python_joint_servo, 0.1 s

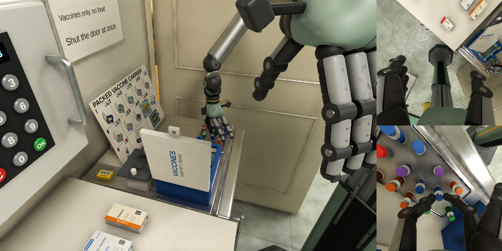R joints 72 96 -125 103 -39 0 -11, 222 -531 54, -3 15 -99, -23 96 15, 13, tips 0 -16 145, 23 103 129, 0 15 147, -23 102 129. L joints 133 23 -96 114 -84 40 -89, 406 61 526, 0 0 -100, 0 -100 0, 126, tips 0 76 145, 23 -74 147, 0 -74 147, -23 -74 147. Torso joints 934. Base. Camera 595 230 665, -26 -78 -57, -95 31 1
right.servo_j([1.263, 1.675, -2.179, 1.795, -0.682, 0.005, -0.190])
right.gripper.move(0.013)
right.move_thumb(0.000, -0.016, 0.145)
right.move_index(0.023, 0.103, 0.129)
right.move_middle(0.000, 0.015, 0.147)
right.move_ring(-0.023, 0.102, 0.129)
left.servo_j([2.318, 0.405, -1.673, 1.995, -1.462, 0.705, -1.547])
left.gripper.move(0.126)
left.move_thumb(0.000, 0.076, 0.145)
left.move_index(0.023, -0.074, 0.147)
left.move_middle(0.000, -0.074, 0.147)
left.move_ring(-0.023, -0.074, 0.147)
torso.move(0.934)
base.move(0.000, 0.000, 0.000)

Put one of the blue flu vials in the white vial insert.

right.gripper.move(0.009)
right.move_thumb(0.000, -0.015, 0.145)
right.move_index(0.023, 0.100, 0.131)
right.move_middle(0.000, 0.012, 0.145)
right.move_ring(-0.023, 0.099, 0.132)
